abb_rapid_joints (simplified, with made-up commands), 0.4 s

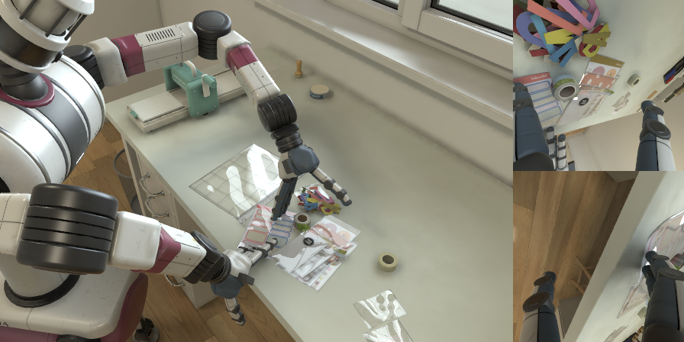R joints 144 19 30 115 -144 -15 64, 616 -64 -18, 33 40 -85, 21 85 48, 126, tips 0 -76 145, 23 76 145, 0 74 147, -23 103 129. L joints 119 43 76 99 81 38 47, 738 111 65, 45 -47 -76, 83 -10 55, 126, tips 0 76 145, 23 -102 130, 0 -101 130, -23 -101 130. Torso joints 72. Camera 760 -662 835, -15 74 -65, 98 17 -3
T_ROB_R: MoveAbsJ [143.7,18.6,30.4,115.4,-144.2,-15.5,63.8], v10, fine, tool0;
T_ROB_R: g_MoveTo 126.1;
T_ROB_R: Set_thumb [0.0,-75.8,144.8];
T_ROB_R: Set_index [23.0,75.9,145.4];
T_ROB_R: Set_middle [0.0,74.1,146.7];
T_ROB_R: Set_ring [-23.0,102.7,128.9];
T_ROB_L: MoveAbsJ [119.1,43.5,75.8,98.9,80.6,37.9,46.7], v10, fine, tool0;
T_ROB_L: g_MoveTo 126.1;
T_ROB_L: Set_thumb [0.0,75.8,144.8];
T_ROB_L: Set_index [23.0,-101.5,130.2];
T_ROB_L: Set_middle [0.0,-101.3,130.2];
T_ROB_L: Set_ring [-23.0,-101.4,130.1];
Set_torso [72.5];

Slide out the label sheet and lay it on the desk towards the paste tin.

T_ROB_R: MoveAbsJ [143.3,18.4,30.1,115.2,-141.1,-16.3,60.4], v20, fine, tool0;
T_ROB_R: Set_thumb [0.0,-75.3,145.1];
T_ROB_R: Set_index [23.0,50.3,153.3];
T_ROB_R: Set_middle [0.0,74.3,146.3];
T_ROB_R: Set_ring [-23.0,102.3,128.7];
T_ROB_L: MoveAbsJ [118.7,43.5,75.6,98.9,79.7,37.2,46.8], v10, fine, tool0;
T_ROB_L: Set_thumb [0.0,75.8,144.9];
T_ROB_L: Set_index [23.0,-104.1,127.5];
T_ROB_L: Set_middle [0.0,-101.1,130.4];
T_ROB_L: Set_ring [-23.0,-101.1,130.4];
